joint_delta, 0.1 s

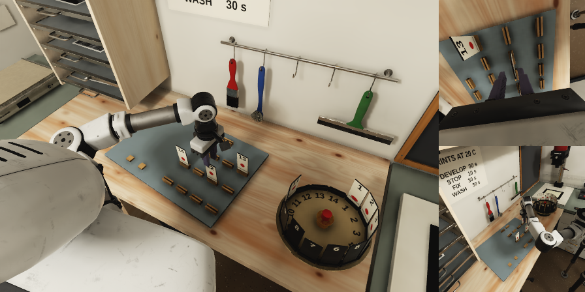R joints -59 102 78 119 74 95 47, 649 -14 144, 0 0 -100, -95 31 0, 26. Torso joints 646. Base. Camera 119 -261 844, 63 25 -74, 31 -95 -5

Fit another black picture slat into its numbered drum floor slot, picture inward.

R498488521512520486496500 B500500500
